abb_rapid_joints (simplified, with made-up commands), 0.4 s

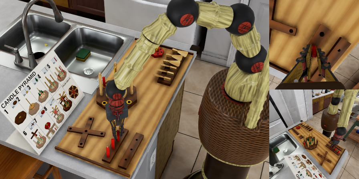R joints -31 26 38 85 0 31 91, 520 297 80, 0 0 -100, -86 -50 0, 12. Torso joints 424. Base. Camera 94 1247 1385, 24 -67 -70, -94 -34 0
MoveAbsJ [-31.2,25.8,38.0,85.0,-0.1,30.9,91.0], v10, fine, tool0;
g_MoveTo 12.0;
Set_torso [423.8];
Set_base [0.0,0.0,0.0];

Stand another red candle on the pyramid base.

MoveAbsJ [-28.6,19.9,36.5,88.4,-0.1,34.8,85.6], v200, fine, tool0;
g_MoveTo 0.0;
